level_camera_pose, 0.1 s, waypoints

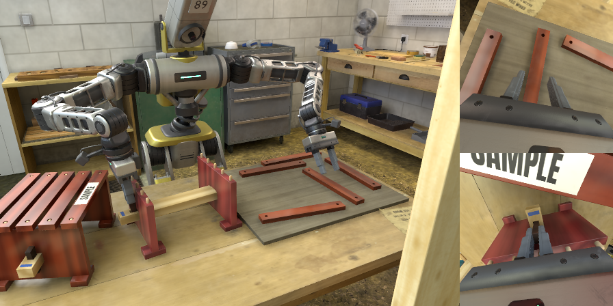R -269 453 797, 7 100 5, -49 -1 87, 11. L 330 506 1068, 27 81 -52, -89 0 -46, 46. Base. Camera 580, -1 38 92, 100 2 0
R433613449507600505451499587011 L582627517527581448411500454046 B500500500

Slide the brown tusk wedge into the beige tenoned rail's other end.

R433613449507600504451499587022 L583627517
